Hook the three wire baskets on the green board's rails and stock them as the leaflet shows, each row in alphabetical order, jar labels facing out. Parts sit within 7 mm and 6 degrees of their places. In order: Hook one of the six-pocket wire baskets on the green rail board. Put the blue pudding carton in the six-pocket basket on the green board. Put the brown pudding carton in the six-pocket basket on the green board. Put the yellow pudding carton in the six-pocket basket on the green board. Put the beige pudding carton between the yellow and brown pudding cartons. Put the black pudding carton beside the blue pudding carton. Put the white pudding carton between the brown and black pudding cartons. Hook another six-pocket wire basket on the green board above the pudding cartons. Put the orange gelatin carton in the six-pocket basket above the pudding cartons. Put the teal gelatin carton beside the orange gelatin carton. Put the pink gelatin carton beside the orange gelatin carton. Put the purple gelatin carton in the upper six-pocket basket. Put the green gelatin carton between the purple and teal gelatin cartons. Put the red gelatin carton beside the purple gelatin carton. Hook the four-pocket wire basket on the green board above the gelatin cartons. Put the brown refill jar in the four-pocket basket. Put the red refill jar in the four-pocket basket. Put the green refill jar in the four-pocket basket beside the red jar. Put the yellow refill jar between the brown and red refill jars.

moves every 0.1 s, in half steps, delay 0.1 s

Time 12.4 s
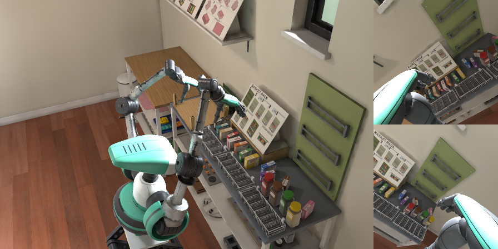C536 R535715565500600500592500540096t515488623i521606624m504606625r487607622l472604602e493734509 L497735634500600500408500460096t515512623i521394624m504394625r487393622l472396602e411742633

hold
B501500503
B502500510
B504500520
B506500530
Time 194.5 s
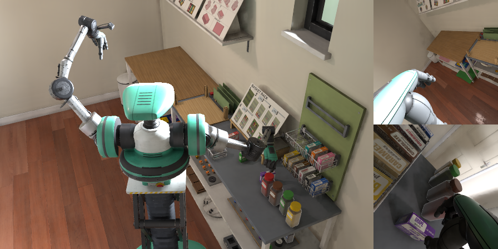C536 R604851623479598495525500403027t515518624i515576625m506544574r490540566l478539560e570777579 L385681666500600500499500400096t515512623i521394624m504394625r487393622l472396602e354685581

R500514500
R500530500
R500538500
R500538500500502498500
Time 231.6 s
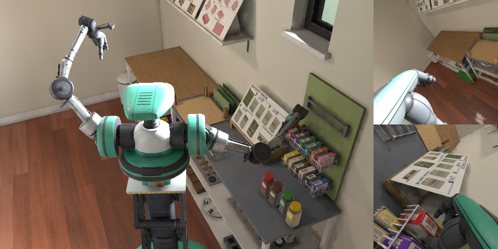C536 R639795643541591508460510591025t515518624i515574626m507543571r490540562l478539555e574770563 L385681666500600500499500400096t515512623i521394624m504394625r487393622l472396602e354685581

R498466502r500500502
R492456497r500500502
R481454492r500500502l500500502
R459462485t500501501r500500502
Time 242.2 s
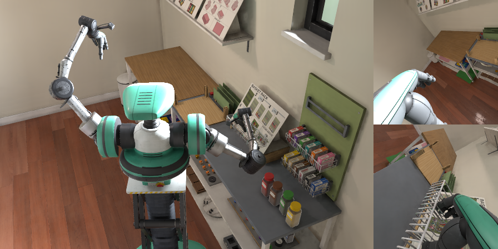C536 R570810670531594515460499592072t516508625i521595627m504594626r488589622l472593608e568781560 L385681666500600500499500400096t515512623i521394624m504394625r487393622l472396602e353684581

R571432440
R569432439
R569430439
R569432439
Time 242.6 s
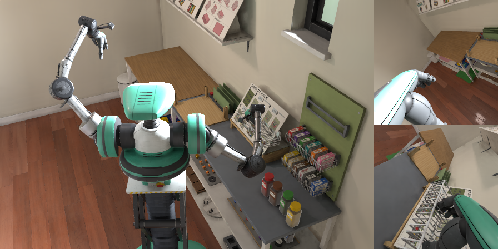C536 R584796658531594515461499592072t516508625i521595627m504594626r488589622l472593608e566782554 L385681666500600500499500400096t515512623i521394624m504394625r487393622l472396602e353684581

R569432439
R569432439
R569430439
R569430439498502500500
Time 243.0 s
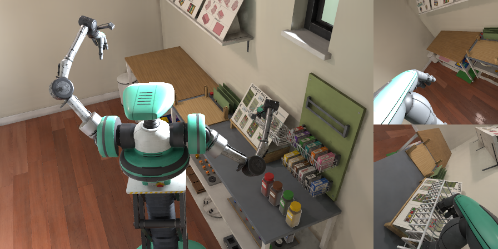C536 R599782645531594515461499592072t516508625i521595627m504594626r488589622l472593608e567780553 L385681666500600500499500400096t515512623i521394624m504394625r487393622l472396602e353684581

R569430439
R569430439
R567430441
R569432441
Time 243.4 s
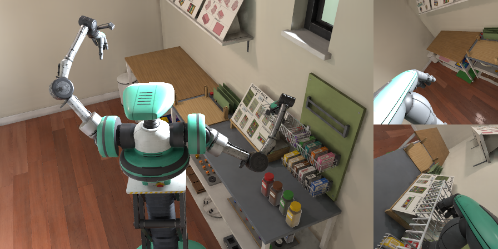C536 R613767632531594514461499592072t516508625i521595627m504594626r488589622l472593608e571774555 L385681666500600500499500400096t515512623i521394624m504394625r487393622l472396602e353684581

R571434442
R572438446
R569450459
R565466473
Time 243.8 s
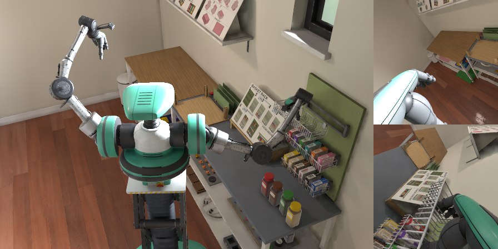C536 R628754620531594514461499592072t515508625i521595627m504594626r488589622l472593608e576764560 L385681666500600500499500400096t515512623i521394624m504394625r487393622l472396602e353684581

R557484490
R546498503
R525502507
R510500503
